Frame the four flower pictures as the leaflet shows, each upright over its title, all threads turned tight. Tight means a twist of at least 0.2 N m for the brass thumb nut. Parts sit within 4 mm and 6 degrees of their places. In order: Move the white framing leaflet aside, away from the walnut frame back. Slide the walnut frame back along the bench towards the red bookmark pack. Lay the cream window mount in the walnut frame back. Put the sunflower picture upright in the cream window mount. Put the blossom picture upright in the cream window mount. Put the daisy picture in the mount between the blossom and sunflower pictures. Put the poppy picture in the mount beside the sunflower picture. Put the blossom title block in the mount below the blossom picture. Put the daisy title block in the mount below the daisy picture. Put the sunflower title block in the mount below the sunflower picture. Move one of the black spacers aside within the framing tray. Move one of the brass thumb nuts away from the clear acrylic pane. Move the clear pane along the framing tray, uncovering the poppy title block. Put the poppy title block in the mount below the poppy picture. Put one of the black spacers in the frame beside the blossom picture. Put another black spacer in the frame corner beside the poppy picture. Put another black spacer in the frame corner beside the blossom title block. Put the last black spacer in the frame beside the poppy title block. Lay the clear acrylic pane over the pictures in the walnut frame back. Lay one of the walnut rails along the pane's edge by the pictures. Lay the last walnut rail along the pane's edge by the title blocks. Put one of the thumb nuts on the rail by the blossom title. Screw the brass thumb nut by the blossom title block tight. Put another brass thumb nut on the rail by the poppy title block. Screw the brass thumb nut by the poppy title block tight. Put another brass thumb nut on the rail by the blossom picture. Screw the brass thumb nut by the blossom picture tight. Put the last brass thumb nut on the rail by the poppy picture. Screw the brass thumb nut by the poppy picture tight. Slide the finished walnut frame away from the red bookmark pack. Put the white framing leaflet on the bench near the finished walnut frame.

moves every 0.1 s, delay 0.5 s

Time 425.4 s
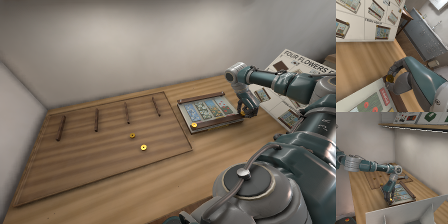C547 R598621364500600500578500438021t516527625i524562625m507564625r490543556l478542551e600549304 E462546

Rr500501503
Ri500501501r500500502l501499504
Rr500500502l500500502
hold
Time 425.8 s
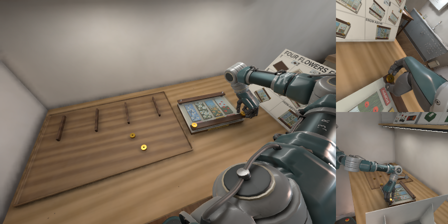C547 R598621364500600500579500438030t515524624i524568625m507569625r490542559l478540554e600549304 E462546

Rr500499501
R500498498500483500500
R501497496500459501500r500499501
R501497496500444501500e515470470
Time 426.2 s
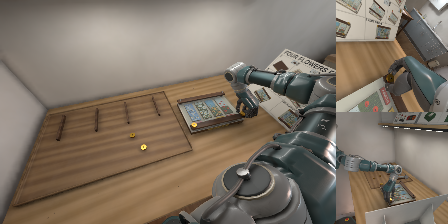C547 R598621364500600500579500438031t515524624i524570626m507570625r490541565l479539559e600549304 E462546

R500498497501440500500
R499500499501440501500
R499500499500440501500
R499499499500440501500
R499499499501441501500
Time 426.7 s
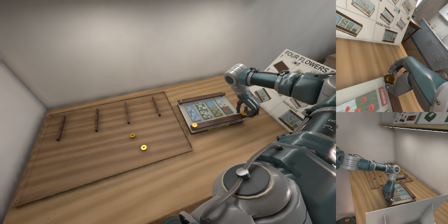C547 R598621364500600500588500453031t515524624i524570626m507570625r490540566l479539560e602544300 E462546

R500498499501455501500
R500498499501475500500
R500499500501487500500
R500500500501490501500
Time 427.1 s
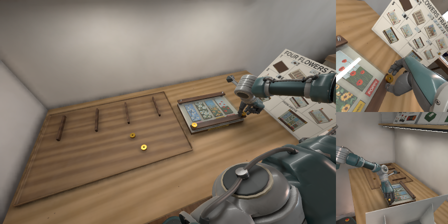C547 R599621364500600500592500538031t515524624i524570626m507570625r490540566l479539560e607530286 E462546

R500500500501490501500
R499500499500491500500
R499500499500491500500
R499499499500490500500
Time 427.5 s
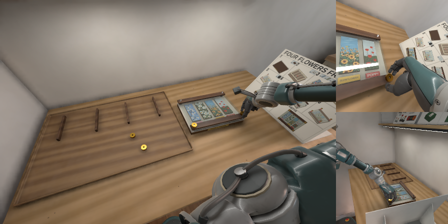C547 R599620364500600499542500591031t515524624i524570626m507570625r490540566l479539560e607522277 E462546

R500499499500490500500e494492507
R499499499500491500500
R499500499500491500500
R500500499500490500500
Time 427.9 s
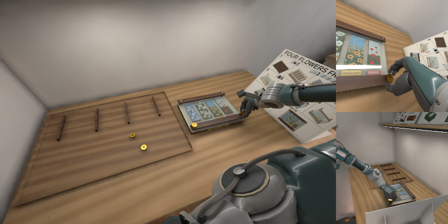C547 R599620364500600500526500597031t515524624i524570626m507570625r490540566l479539560e606520277 E462546

R501499499501491500500e464473539
R499499499501491500500e459479543
R498500499501490500500
R497501498500489501500
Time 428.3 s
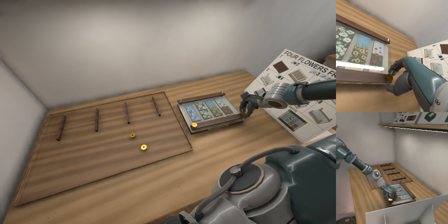C547 R599620364500600500512500599031t515524624i524570626m507570625r490540566l479539560e604516279 E462546

R499500498500490501500
R500499498500490500500
R499500498500490500500
R500500498500490500500
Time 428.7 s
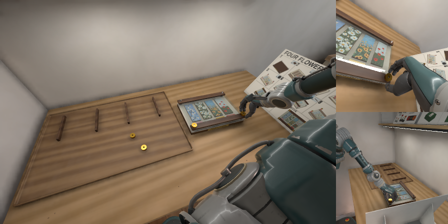C547 R599620364501600501497499600031t515524624i524570626m507570625r490540566l479539560e591506292 E462546

R500500498500490500500
R499499499500490500500
R499499499500490500500
R499499499500488500500
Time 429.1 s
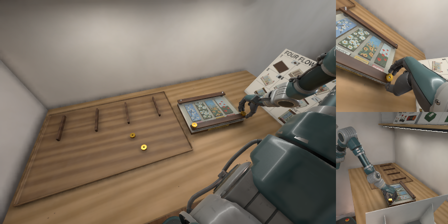C547 R599620364500600500482500598031t515524624i524570626m507570625r490540566l479539560e585505298 E462546

R499500499500474500500e499514515
R499500499500457500500
R499500498500446501500
R499500498500442501500
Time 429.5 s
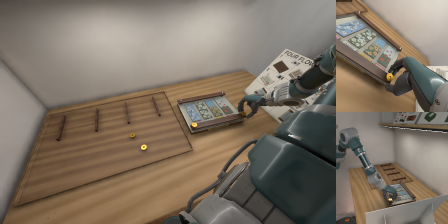C547 R599620364500600500467500594031t515524624i524570626m507570625r490540566l479539560e584506300 E462546

R500500497500440500500
R499499497500440500500
R499499498500440501500
R500499498500440501500e496538519
